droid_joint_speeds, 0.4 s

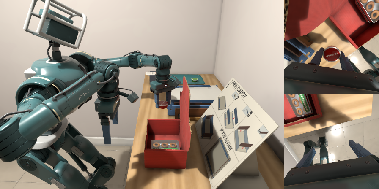R joints 113 73 -86 124 111 -107 54, 331 -299 186, 0 0 -100, 0 -100 0, 110. L joints 95 12 -81 75 90 -101 7, 508 23 132, 2 2 -100, -83 -55 -3, 51. Torso joints 279. Base. Camera 495 -907 587, -9 91 -40, 100 9 -2

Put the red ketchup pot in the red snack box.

[0.00, 0.00, 0.00, 0.00, 0.00, 0.00, 0.00, 0.00, 0.00, 0.00, 0.00, 0.00, 0.00, 0.00, 0.00, 0.59, 0.000, -0.025, -0.162, 0.084]
